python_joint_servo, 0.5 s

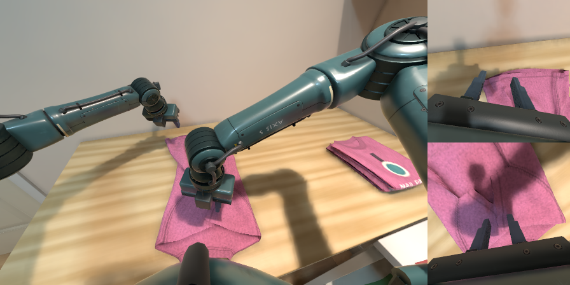R joints 114 13 -113 120 -81 67 -62, 328 -17 823, 8 -3 -100, -30 -95 0, 33. L joints 88 27 -86 75 68 -66 41, 662 117 870, 53 -12 -84, -20 -98 2, 49. Torso joints 264. Base. Camera 115 -8 1204, 78 -7 -63, -9 -100 0
right.servo_j([1.987, 0.235, -1.973, 2.092, -1.422, 1.167, -1.076])
right.gripper.move(0.033)
left.servo_j([1.541, 0.468, -1.505, 1.307, 1.179, -1.149, 0.713])
left.gripper.move(0.049)
torso.move(0.264)
base.move(0.000, 0.000, 0.000)

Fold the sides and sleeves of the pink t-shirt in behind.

right.servo_j([1.971, 0.227, -1.988, 2.091, -1.445, 1.156, -1.065])
left.servo_j([1.488, 0.482, -1.544, 1.358, 1.035, -1.201, 1.016])
left.gripper.move(0.039)
